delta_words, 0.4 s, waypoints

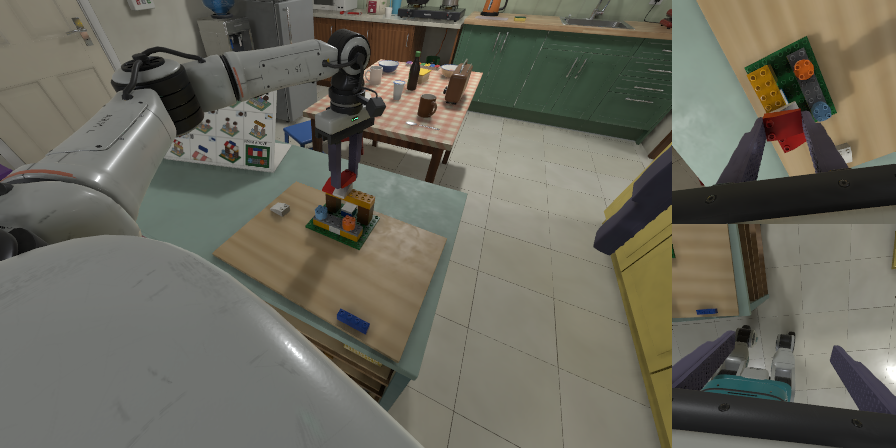R 256 141 84, 0 100 0, 75 0 -66, 128. L 21 373 525, 0 100 0, -72 0 -69, 47. Base. Head 41 45. Camera 511, 0 71 70, 100 0 0

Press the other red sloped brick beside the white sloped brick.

R down 1 L right 25 down 5 near 15 ccw 17 close 11 B500500500 E498500
